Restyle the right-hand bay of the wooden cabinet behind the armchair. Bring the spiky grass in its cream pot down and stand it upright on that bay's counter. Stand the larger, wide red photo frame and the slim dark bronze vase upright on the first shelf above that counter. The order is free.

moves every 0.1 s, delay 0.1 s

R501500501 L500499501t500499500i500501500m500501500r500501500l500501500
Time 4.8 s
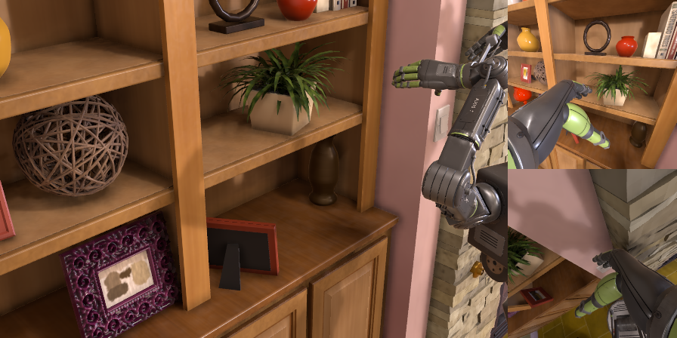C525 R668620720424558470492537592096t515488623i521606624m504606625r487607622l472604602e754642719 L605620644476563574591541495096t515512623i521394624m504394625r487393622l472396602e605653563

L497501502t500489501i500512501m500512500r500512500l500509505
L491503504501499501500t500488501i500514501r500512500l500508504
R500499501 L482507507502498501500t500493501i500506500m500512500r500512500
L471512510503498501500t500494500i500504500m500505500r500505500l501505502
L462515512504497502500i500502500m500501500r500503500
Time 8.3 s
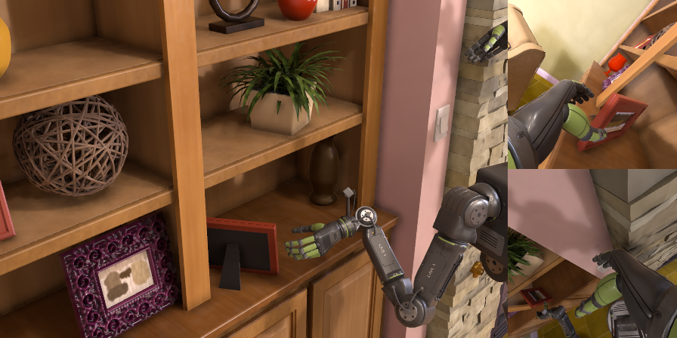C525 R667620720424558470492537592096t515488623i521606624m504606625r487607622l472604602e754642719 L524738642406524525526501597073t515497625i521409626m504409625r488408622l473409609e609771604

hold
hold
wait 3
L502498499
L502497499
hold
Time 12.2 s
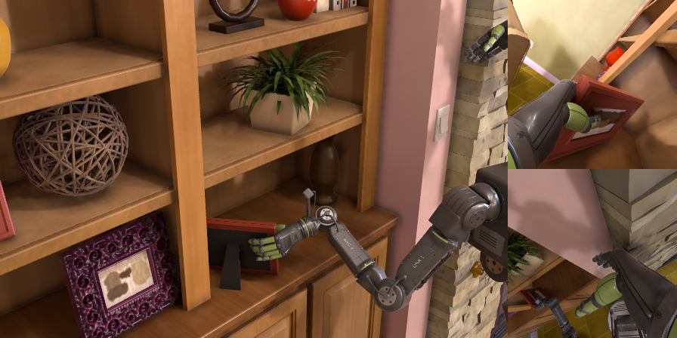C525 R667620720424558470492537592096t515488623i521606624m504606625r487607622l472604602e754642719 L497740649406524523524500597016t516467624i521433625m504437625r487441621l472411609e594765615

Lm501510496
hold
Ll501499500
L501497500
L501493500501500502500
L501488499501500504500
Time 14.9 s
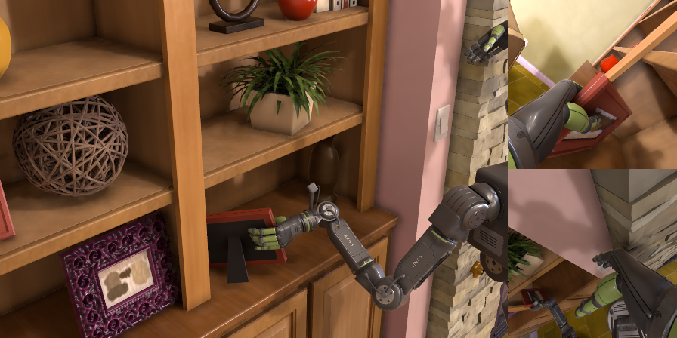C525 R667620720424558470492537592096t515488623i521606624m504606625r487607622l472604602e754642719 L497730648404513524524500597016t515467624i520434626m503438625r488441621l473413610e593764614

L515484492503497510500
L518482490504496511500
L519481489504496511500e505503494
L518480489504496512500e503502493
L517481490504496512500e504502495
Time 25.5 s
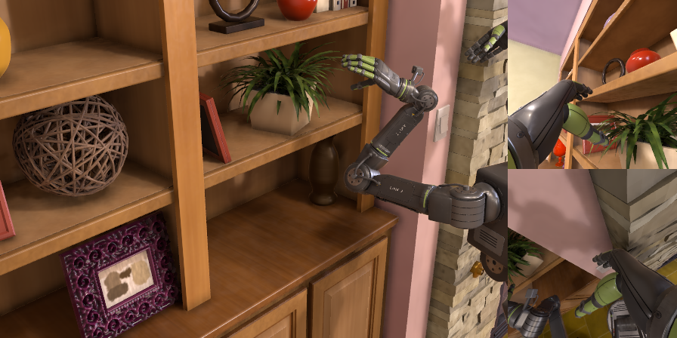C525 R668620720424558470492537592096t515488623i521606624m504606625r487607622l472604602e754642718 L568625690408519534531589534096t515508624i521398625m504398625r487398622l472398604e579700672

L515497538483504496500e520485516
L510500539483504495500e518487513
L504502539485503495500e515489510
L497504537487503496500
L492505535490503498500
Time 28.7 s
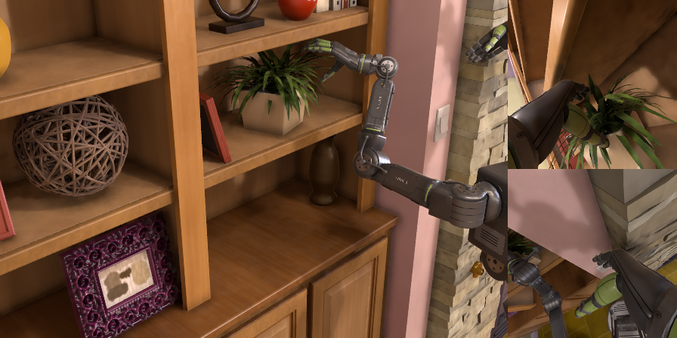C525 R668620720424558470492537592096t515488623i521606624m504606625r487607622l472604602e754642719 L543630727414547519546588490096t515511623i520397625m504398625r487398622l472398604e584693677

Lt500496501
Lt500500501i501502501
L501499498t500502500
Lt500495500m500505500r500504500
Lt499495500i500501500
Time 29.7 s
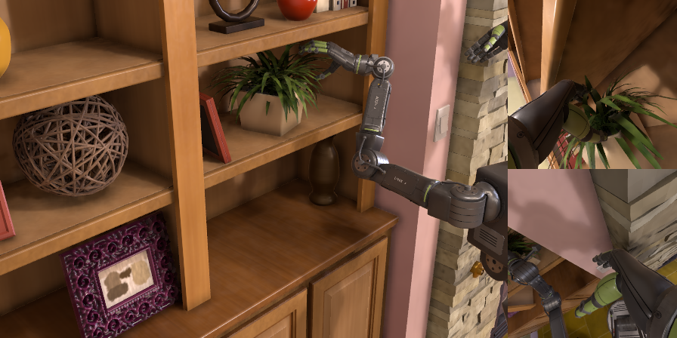C525 R667620720424558470492537592096t515488623i521606624m504606625r487607622l472604602e754642719 L541630727414548519547588490084t515500624i520394624m504407625r487404622l472398603e584693677

Lm500505500r500504500
Lt499495500m500505500r500504500
Lt499494500m500505500r500504500
Lm500505500r500504500
Lt499495500m499500500r500504500
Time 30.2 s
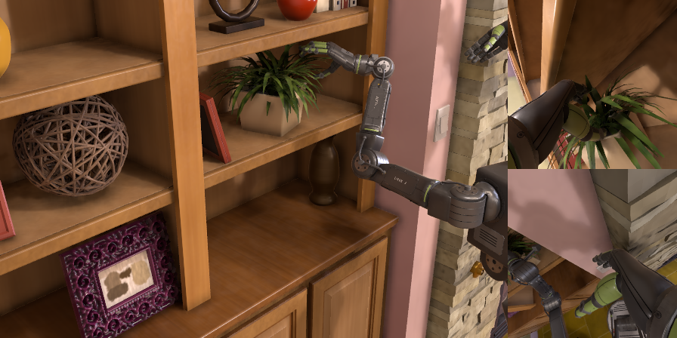C525 R667620720424558470492537592096t515488623i521606624m504606625r487607622l472604602e754642719 L541630727414548519547588491075t516493624i520394624m504413625r487411622l472397603e584693677

Lt499495500m500499500r500504500
Lr500504500
Lt499496500r500505500
Lt499496500r500505500
Lr500500499
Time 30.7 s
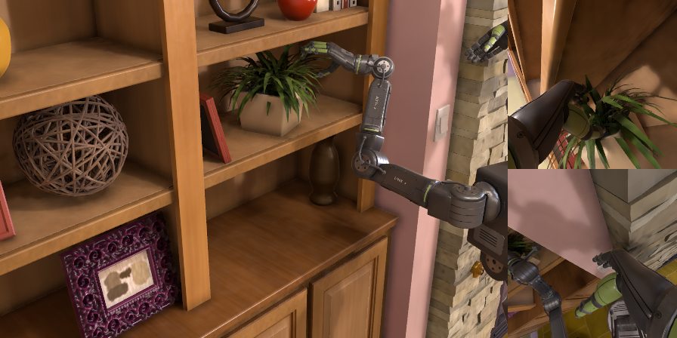C525 R667620720424558470492537592096t515488623i521606624m504606625r487607622l472604602e754642719 L541630727414548519547588491070t516488624i520394624m504412625r487416622l472397603e584693677

hold
Lt499493500i501505502m500503500r500492500l500501501
Lt500481498i501512504m500506500
Lt501471494i501518504m500509499
Lt501475494i501517504r500499500
Lt501480493i501520502m500513498r500504500
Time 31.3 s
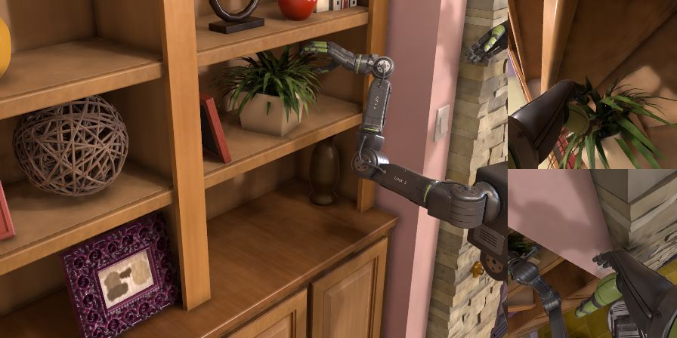C525 R667620720424558470492537592096t515488623i521606624m504606625r487607622l472604602e754641719 L541630727414547519546588491039t517462620i520401626m504416625r487409622l472398604e584693677

Lt500489496i501520501m500514498
Li501519500m500514498r500504500
Lt500496499i501517499m500512498r500504500
Lt500497500i501516499m500512498r500504500
Lt500497500i501516499m500512498r500504500
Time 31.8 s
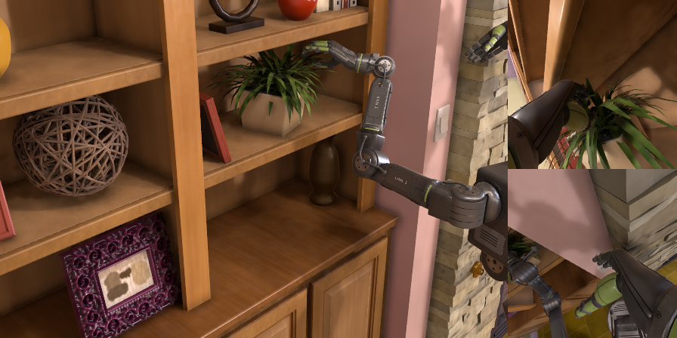C525 R668620720424558470492537592096t515488623i521606624m504606625r487607622l472604602e754642719 L542629727413546519545589491017t518450616i520411626m504424625r487415622l472398604e584693677

Lt500497499i501516499m500512498r500504499
Lt500497499i501516499r500504499
Lr500504500
Lr500504500
Lt500499500i501516499m500511498r500504500
Lr500504500
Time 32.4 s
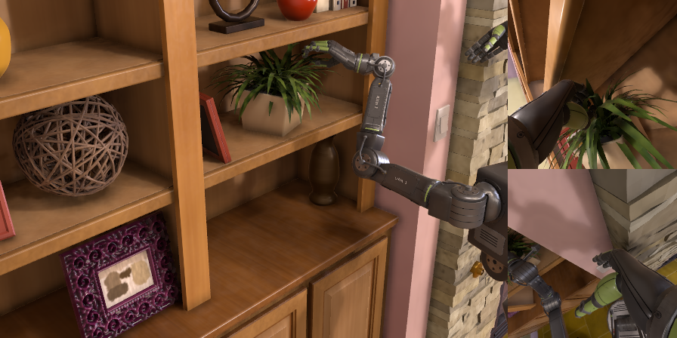C525 R668620720424558470492537592096t515488623i521606624m504606625r487607622l472604602e754642719 L541629727413546519545589491014t517448616i520412626m504426625r487422621l472398604e584693677

Lr500504500
Lr500503500
Lr500501500
Lr500498500
hold
Lr500499500
Lt500499500i501510500m500507499r500501500
Lt500499500i500502500m500501500
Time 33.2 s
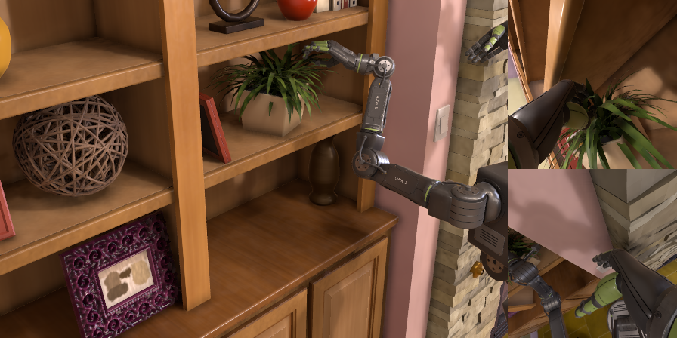C525 R668620720424558470492537592096t515488623i521606624m504606625r487607622l472604602e754642719 L541629727413546519545589491014t517448616i520412625m504425625r488425621l472398604e584693677

Lt500502500i500498500m500499500r500499500l500499500
Lt500504501i500498500m500497500r500496500
Lt499516504i501496500m500495499r500493500
Lt499543509i502487499m500486500r500480500l500498499
Lt499559506m499476498r501477500
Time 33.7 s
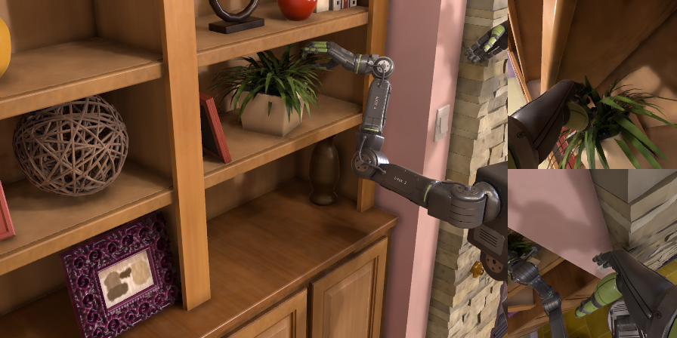C525 R667620720424558470492537592096t515488623i521606624m504606625r487607622l472604602e754642719 L541630728414547519546588490043t517464621i519399625m505414625r487414622l472398604e584693677

Lt499548502i503493498m499478499r500483499
Lt499522499m500491499r500492499l500499499
Lm500501500r500498500
Li500501501
Li499502502m500502501r500501500
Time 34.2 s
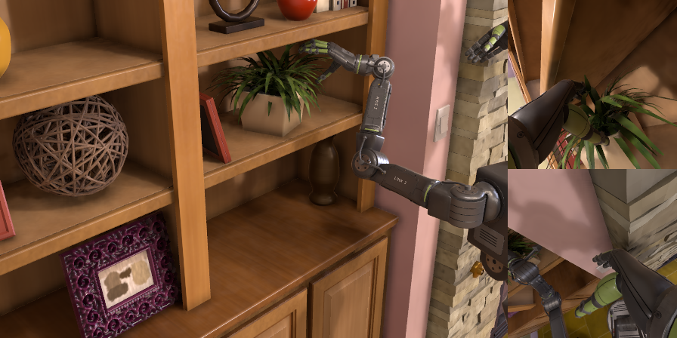C525 R668620720424558470492537592096t515488623i521606624m504606625r487607622l472604602e754641719 L541631728414548519546588490096t516509624i522392623m504397625r488396621l472399604e584693677

Lr500501500
hold
hold
L500495498t500504499i499502501m500496500r500496500
L499492497500498500500
L497494497500496500500
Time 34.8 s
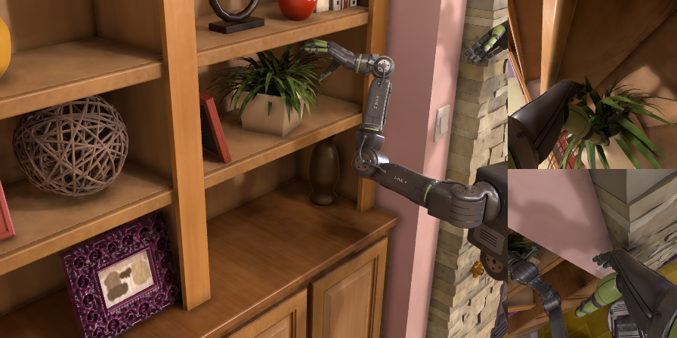C525 R667620720424558470492537592096t515488623i521606624m504606625r487607622l472604602e754641719 L541629727414548518547588490096t516512623i521395624m504395626r488394621l473399604e585692677

L495497497500494501500t499501500i501500500
L494499498500493501500
L493499498500493500500i500499500
L493500497501493500500
L493500497500493500500
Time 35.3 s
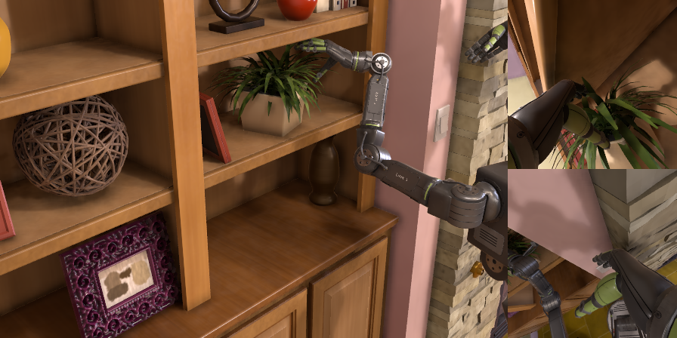C525 R668620720424558470492537592096t515488623i521606624m504606625r487607622l472604602e754641719 L537629726412547507547588496096t515513623i521395624m504394625r488393621l473399604e586689678

L494501498500494500500
L494502498500495500500
L495503498500495500500t500499500
L496502497500496500500
L498500498500498500500
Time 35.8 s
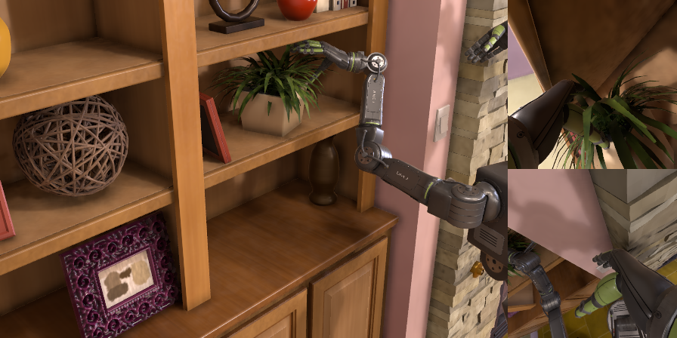C525 R667620720424558470492537592096t515488623i521606624m504606625r487607622l472604602e754641719 L534630725412547499547588501096t515513623i521394624m504394625r488393621l473399604e586688679

hold
hold
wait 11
Lt500492502i500506501m500504500r500505500l500505503
Li500508501m500505500r500506500
Li500507501r500506500l500505502
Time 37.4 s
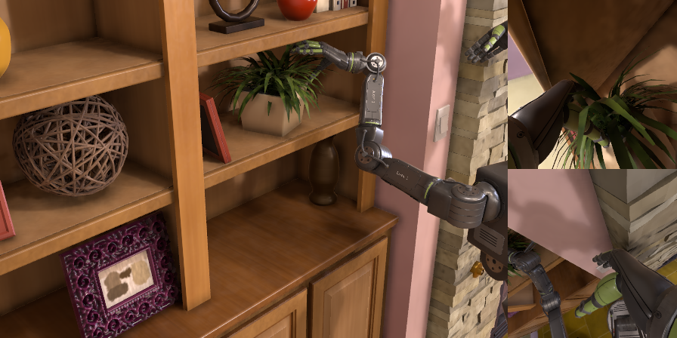C525 R668620720424558470492537592096t515488623i521606624m504606625r487607622l472604602e754641719 L534630725412547498547588501093t516507624i521400625m504397625r488398621l473403606e587688679

Li500505500m500505500r500506500l500505502
Li500505500m500505500r500506500l500505502
Li500504500m500505500r500506500l499506501
Lt499504499i500505500m500505500r500506500
Li500505500m500505500r500506500l500504500
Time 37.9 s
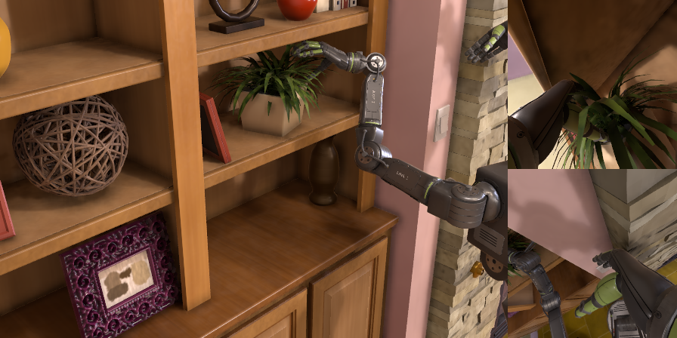C525 R668620720424558470492537592096t515488623i521606624m504606625r487607622l472604602e754641719 L534630725412547498547588501083t516503625i521407625m504404625r488406621l473413609e587688679

Li500505500m500505500r500506500l500504500
Li500505500m500505500r500506500l500505500
Li500505500m500505500r500505500l500504500
Li500505500m500505500r500505500l500504500
Li500505500m500505500r500505500l500504500
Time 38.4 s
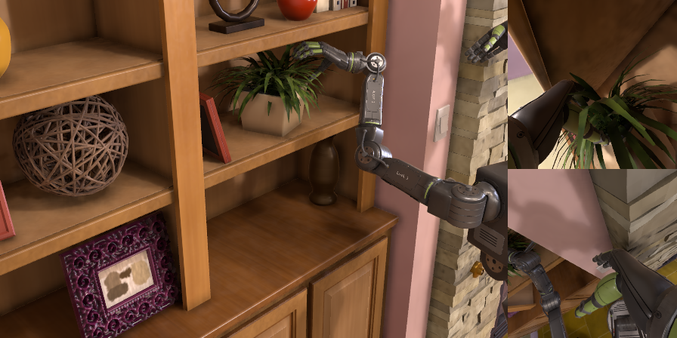C525 R668620720424558470492537592096t515488623i521606624m504606625r487607622l472604602e754641719 L534630725412547498547588501078t515508624i521416625m504413625r488416621l473420609e587688679

Li500505500m500505500r500505500l500504500
Li500505500m500505500r500505500l500504500
Li501505500m500505500r500505500l500504500
Li501505500m500505500r500505500l500505500
Li501500500m500505500r500505500l500505500
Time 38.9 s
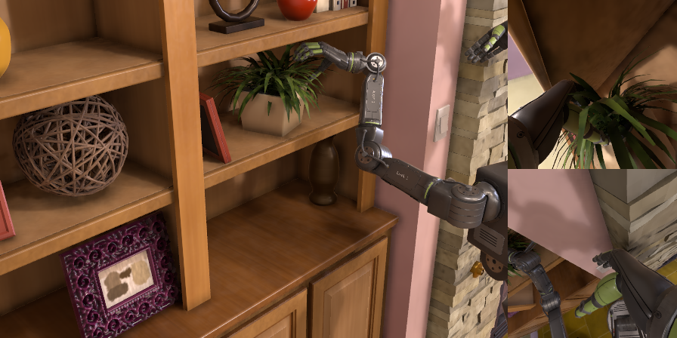C525 R667620720424558470492537592096t515488623i521606624m504606625r487607622l472604602e754641719 L534630725412547498547588501072t515508624i521422626m504420625r488424621l473427609e587688679

Li500499500m500505500r500504500l500505500
Lm500505500r500505500l500505500
Lm500505500r500504500l500505500
Lm500505500r500504500l500505500
Lt500489502i500505499m500503499r499500500l500494500
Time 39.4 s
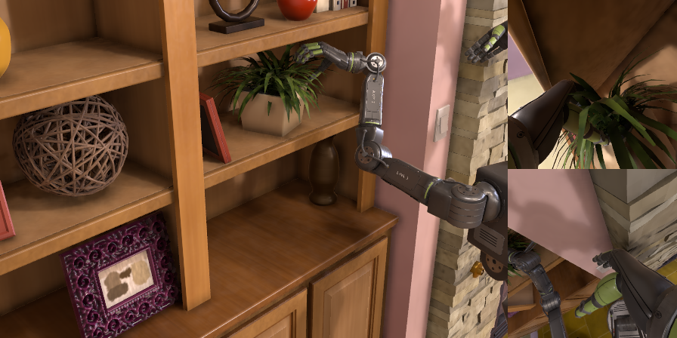C525 R667620720424558470492537592096t515488623i521606624m504606625r487607622l472604602e754641719 L534630725412547498547588501069t515508624i521421626m504426626r488430621l472435609e587688679

Lt500476503i500511498m500505498r500499500
Lt501465502i499517497m500508497r500501500
Lr500503499
L502500499500500500500t499479497i500514497m500510497r500504499l500501500
Lt498486497l500503500
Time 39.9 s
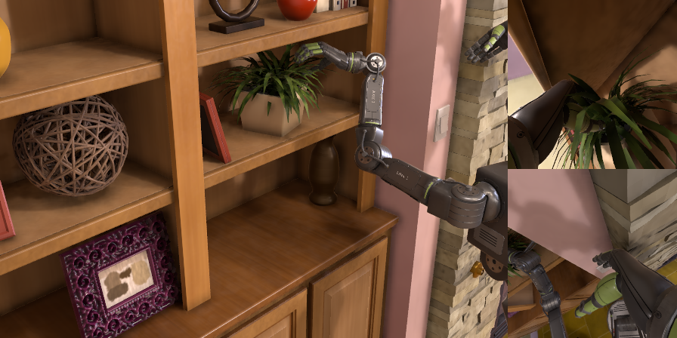C525 R667620720424558470492537592096t515488623i521606624m504606625r487607622l472604602e754641719 L534630725412547497547588502032t519479627i520436623m504427625r487430621l472428609e587688679

Lt498477492i500515498m500521497l500507500
L502499500t498475490i500523496m501530496l500518500
L502498500500500501500m501530494r501504499l500519500
L502497500500500502500
L502497500500500504500t498476491i500511496m502525492r500502500l501506499
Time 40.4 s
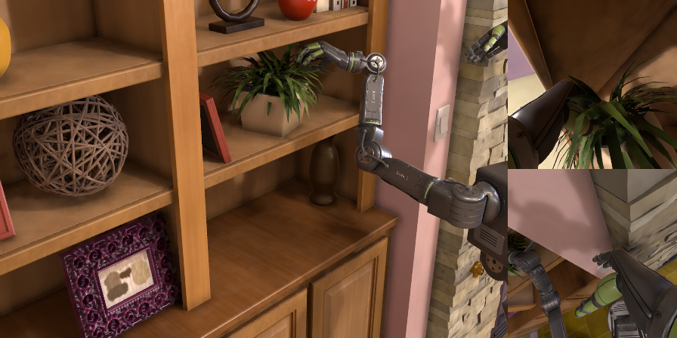C525 R668620720424558470492537592096t515488623i521606624m504606625r487607622l472604602e754641719 L534629725410544497544590502019t520476624i520450623m501434629r488434620l472448610e586688678

L501496500501500505500t498474491i500508497m503522493
L501494500501500505500m503521492r500501500
L501493499502499505500
L501492497502499506500
L502491496501499505500t498468490i499511497m502525491r500502500
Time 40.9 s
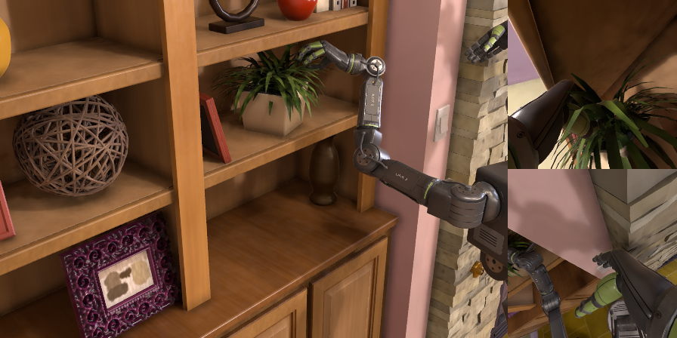C525 R667620721424558470492537592096t515488623i521606624m504606625r487607622l472604602e754641719 L534627726407536497536593504019t520479624i521453623m503437630r488435620l472449609e585690678

L502492496501500503500
hold
Li497510495r501501500
hold
L503496498t500464490m506521490r501501500
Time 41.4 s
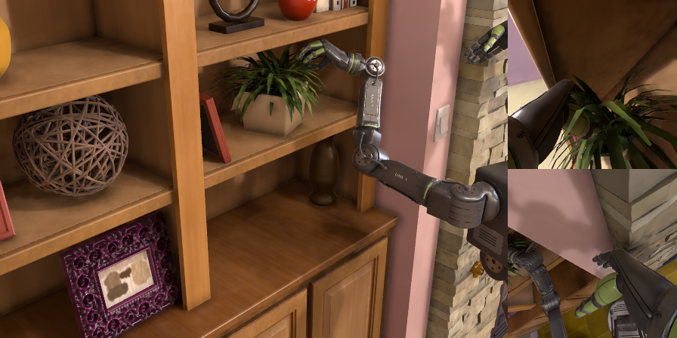C525 R667620720424558470492537592096t515488623i521606624m504606625r487607622l472604602e754641719 L534626725406535498535594504019t519483624i524457623m499441630r487438620l472450609e585690677

L503496495500499503500
L504495491
L504493488500500503500
L505491486500500504500i496509495m504522488r500501500
L505491486500500505500
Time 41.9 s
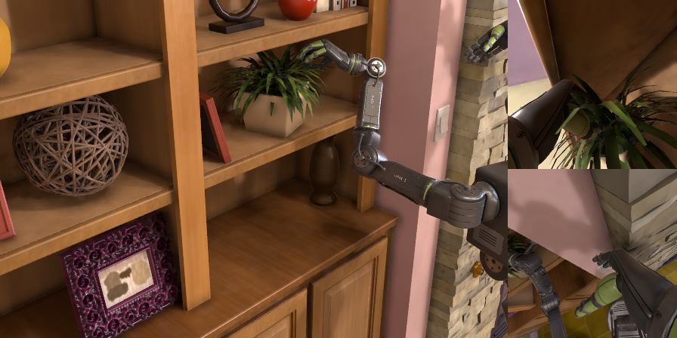C525 R667620720424558470492537592096t515488623i521606624m504606625r487607622l472604602e754641719 L534625721406533497533594504019t520484625i522457623m501442631r488439620l472450609e583691676

L505492489
L505494494501500504500t501463489i500507497r500501500
L504496497501500504500i501505498
L504496499500499505500
Li499509496r500502500
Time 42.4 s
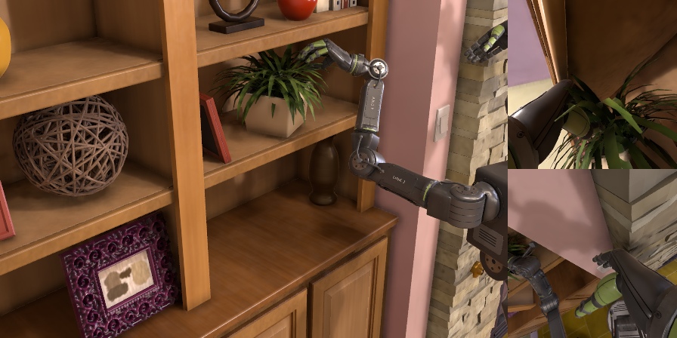C525 R667620720424558470492537592096t515488623i521606624m504606625r487607622l472604602e754641719 L535624719405531497531595505020t520483625i521455623m501442630r487439621l472450609e582692675

L503496499500500504500
L503496498
Le504503504
Re499501500 L503495498501500504500t500463490m504522488r501502500e510509509
Le517511515
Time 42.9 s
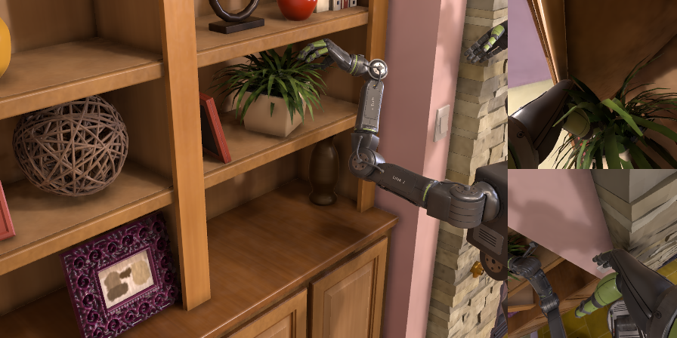C525 R667620720424558470492537592096t515488623i521606624m504606625r487607622l472604602e754641718 L535623719405530497530595505020t520484625i520456623m502442630r488441621l472450609e584693676

Le518511515
Li499506497m500518490r500504499e521511517
Li499509495r500502500e523512519
Lt504463489i500508496m499509495r500504499e524513519
Le524514519
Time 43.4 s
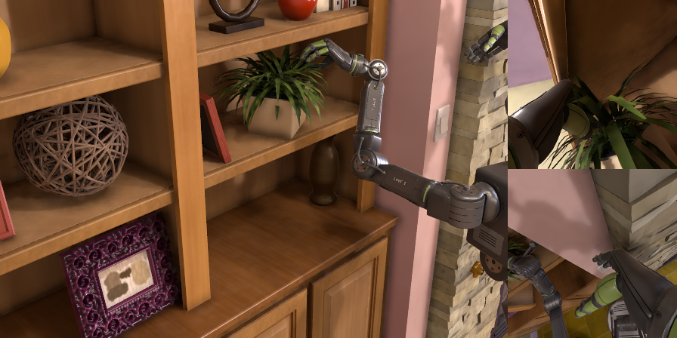C525 R667620720424558470492537592096t515488623i521606624m504606625r487607622l472604602e754641718 L535623719405530497530595505016t517484625i520457623m505450627r488443621l472450609e584694677

Lt506462489i498508496m500511494r500505498e524514519
Lt508461489i497509495e524515520
L503497498499500503500
L504499501
Lt509461489i498508496m503512493l500501500
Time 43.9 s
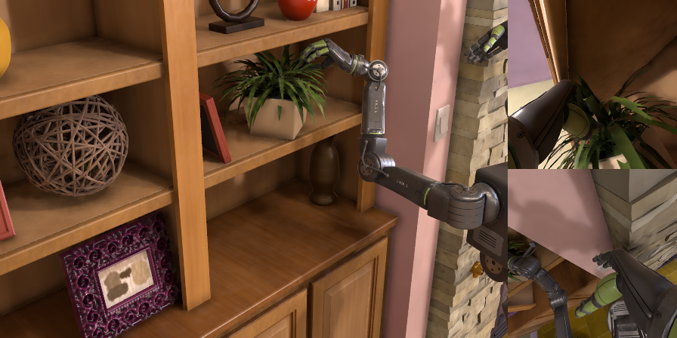C525 R667620720424558470492537592096t515488623i521606624m504606625r487607622l472604602e754642718 L535623719404529497529596505017t516485625i521458622m502450627r487444621l472450609e591698683

L502497497500502503500
L503497495500505504500
L504497492499508505500t509461489i498510495m499508495
L505497489498512506500
L506496485499514506500
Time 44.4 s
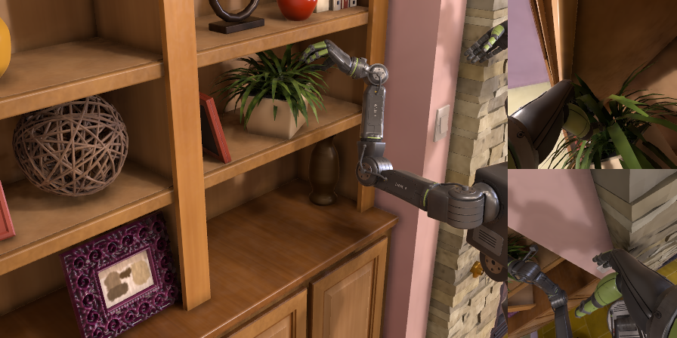C525 R667620720424558470492537592096t515488623i521606624m504606625r487607622l472604602e754642718 L536624717404527508527596500016t518486625i520457623m504451626r487445620l472451609e588702680

L505497484499515506500t509460489i500507496m501509495l501501500
L504497484499516505500
L503496484500516504500i501505498r501503499
L502496485501516503500i502503499
L501497485501516503500i501506498
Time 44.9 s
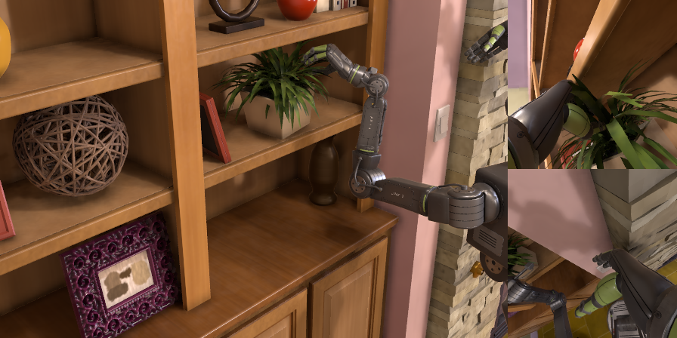C525 R667620720424558470492537592096t515488623i521606624m504606625r487607622l472604602e754642718 L537624711410525535523597491017t519485625i520456623m504450627r488445621l473452609e582708675

L500496484501517504500t508461488i499509495
L500496484501516504500
L499495484502516503500t509461488i499511494
L499496486501516503500
L498496487501517503500
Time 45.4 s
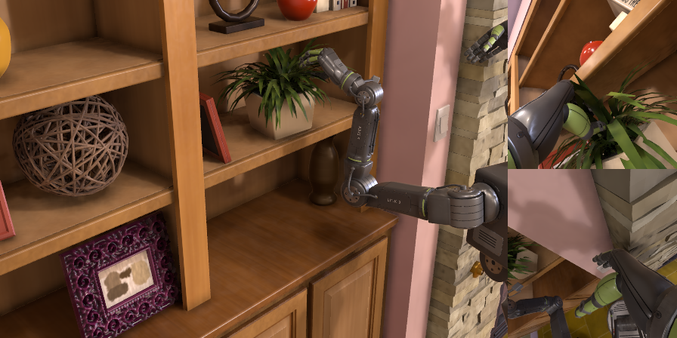C525 R667620720424558470492537592096t515488623i521606624m504606625r487607622l472604602e754642718 L536623704424525560519597484016t520485625i520457622m504450627r488445621l473452609e575709666

L496497488502516503500i500507496
L495497488502516502500i500506497r500504499
L494498489502516502500i501505498
L493497489502517502500i502504499m501509495
L492497489503517502500i501507497r500505498
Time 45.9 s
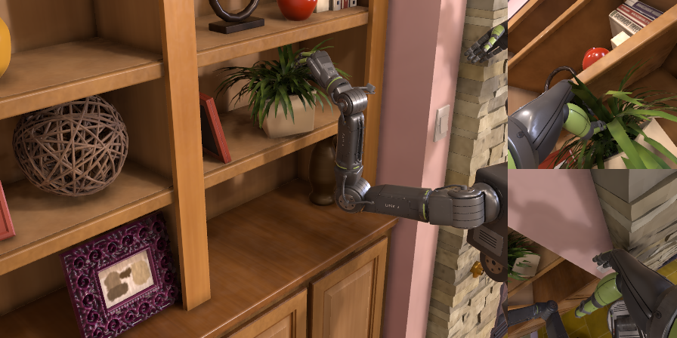C525 R667620720424558470492537592096t515488623i521606624m504606625r487607622l472604602e754642718 L533624699446526580513597478017t520485625i520456623m504450627r488445621l473452609e569708657

L494496490503515502500i499510495
L496495491503514502500t509461488i498512493r501505498
L498497494502510501500
L500501497501506500500i499508495r501505498
L501505499499503500500i500507497
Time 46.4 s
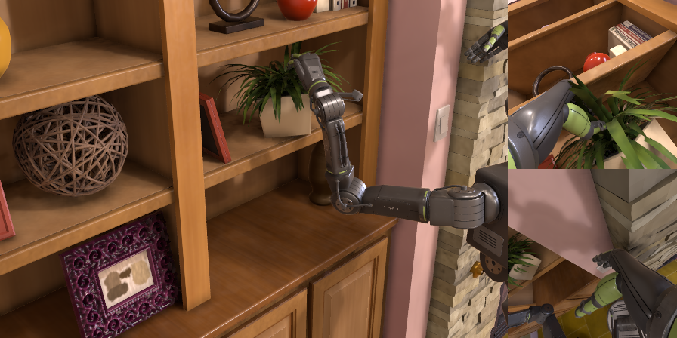C525 R667620720424558470492537592096t515488623i521606624m504606625r487607622l472604602e754642718 L531624695463526589508596475015t520484625i520457622m505450627r488445621l473452609e566706652

L500507500498501499500
L499508501497500499500i499510495
L499509501497499498500
L498508502497499497500
Lt511464488i500509495
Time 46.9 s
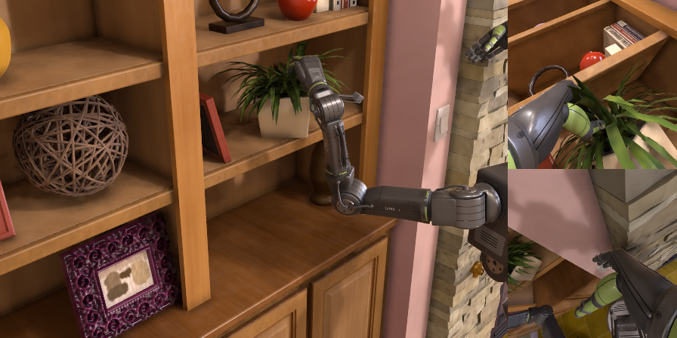C525 R668620720424558470492537592096t515488623i521606624m504606625r487607622l472604602e754642718 L532626695465530588507595470015t519482625i520456623m505448628r487443622l473452609e565706650

L497505503499500497500t511463487m499511494r501509496
Lt511465488i501507496
L498505502500500494500t512467490i502505498m500509495r501508497
Lt506485498i501503499m501505498r501504499
L498504500t500501500i498501500m501501500r500500501
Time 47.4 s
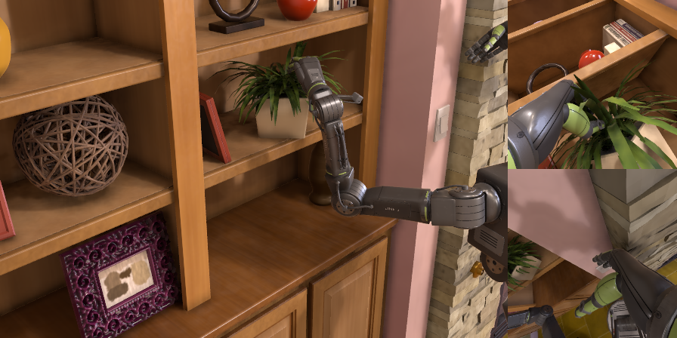C525 R668620721424558470492537592096t515488623i521606624m504606625r487607622l472604602e754642718 L532627696466531589509595470016t518482625i520454624m504447628r487441622l473452609e565707650

Lt501503500i497499500m501499500r500498500l500497500
Lt501504499i498495500m501496499r500496500l500495500
Lt501508499i498482500m501481498r500493499l499484501
Lt499515499i500463499m500467498r500479499l500473501
Lt498522500i500455498m500457495r501470498l498465500
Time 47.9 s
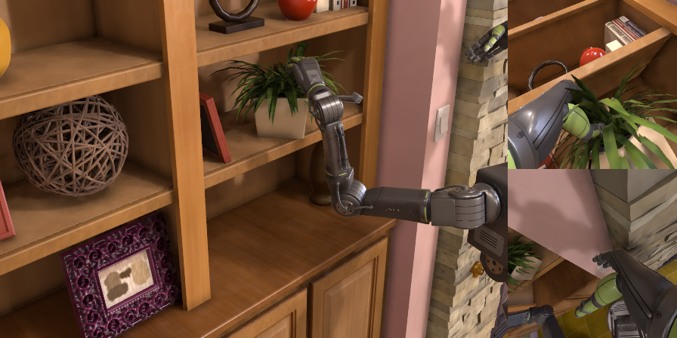C525 R667620720424558470492537592096t515488623i521606624m504606625r487607622l472604602e754642718 L531628695466532588511595470034t518489624i517444624m505435627r487433622l473441610e566707650

Lt499521499i502446494m499463495r501465498l499469497
L504498500t500516498i505467497m499483498r501479499l499477494
Lt499506498i502493501m499497501l501489496
Lt498499500i502509504m500503502r500499501l501493496
L501499499t498495502i501509504
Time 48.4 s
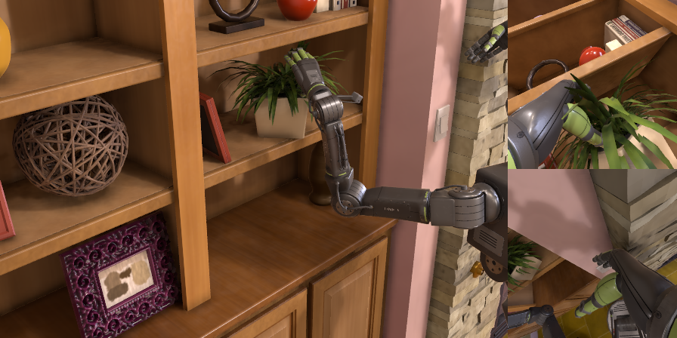C525 R667620720424558470492537592096t515488623i521606624m504606625r487607622l472604602e754642718 L531628696466533588512595470096t516513623i520391623m504396624r488397621l472401605e566707651

Li501504502
Ll500501501
hold
Ll500501501
L503498498499499500500l500499499
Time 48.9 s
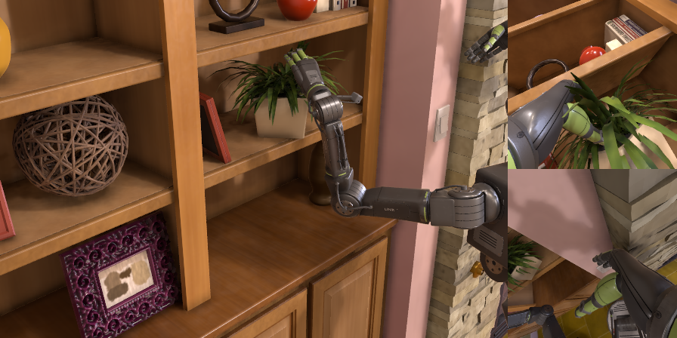C525 R667620720424558470492537592096t515488623i521606624m504606625r487607622l472604602e754642718 L531628696466533588512595470095t515508624i521398626m504397625r488397622l472400605e566707651

L503499497
L503499496499498500500
L503499496498498499500
L504499496498498499500
L504499496499498500500
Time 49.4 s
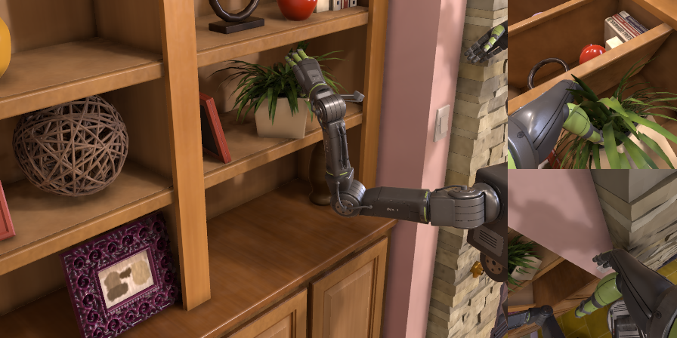C525 R667620720424558470492537592096t515488623i521606624m504606625r487607622l472604602e754642718 L531629694464536586515593467095t515508624i521398626m504397625r488397622l473402605e565706650

L504499496499498500500
L504499496498498500500
L504499495498498500500
L504499495
L504499496499498500500i501499499
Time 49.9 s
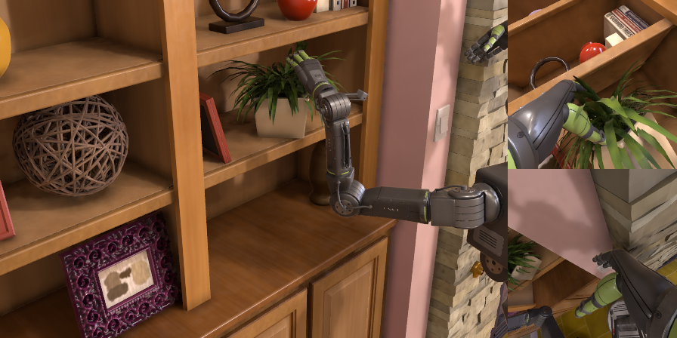C525 R667620720424558470492537592096t515488623i521606624m504606625r487607622l472604602e754642718 L532629693461538584516592465095t515508624i521398625m504397625r488397622l473402605e565706648

L504500496498498499500
L504500496498498499500e501498502
L504499496
L504499496499498500500i501497498
L504500496498498500500i501496498
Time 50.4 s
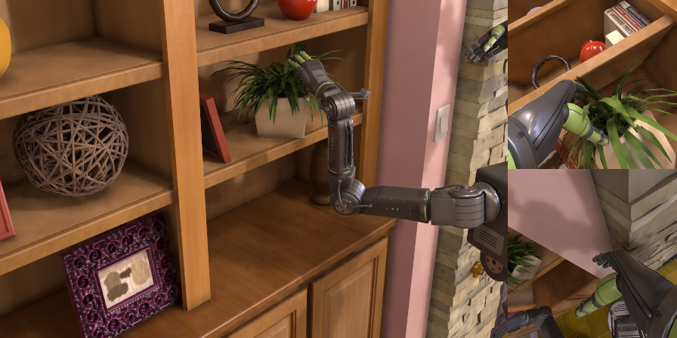C525 R667620720424558470492537592096t515488623i521606624m504606625r487607622l472604602e754642719 L533630691459542581520591463094t515508624i521400626m504397625r488397622l473402605e565705648

Li501495497
Li501494497
Li501494497
Li501493497
hold
Li500499500
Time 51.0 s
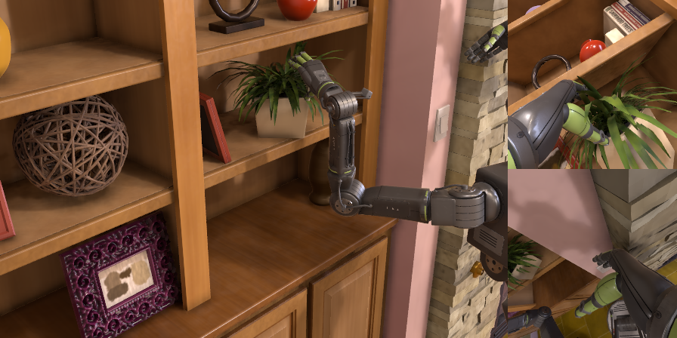C525 R667620720424558470492537592096t515488623i521606624m504606625r487607622l472604602e754642718 L533630690458543580520590462096t515508624i522396625m504397625r488397622l473402605e564705648

Li499501500
L503498500i499502500
Li500501500
hold
hold
L504498495
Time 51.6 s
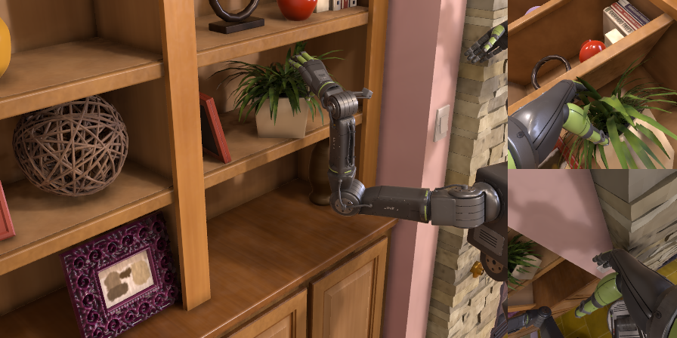C525 R667620720424558470492537592096t515488623i521606624m504606625r487607622l472604602e754642718 L533630690458543580520591462096t515508624i521397625m504397625r488397622l473402605e564705648

L506498491
L508498486
L509498483
L509498485
L507498489
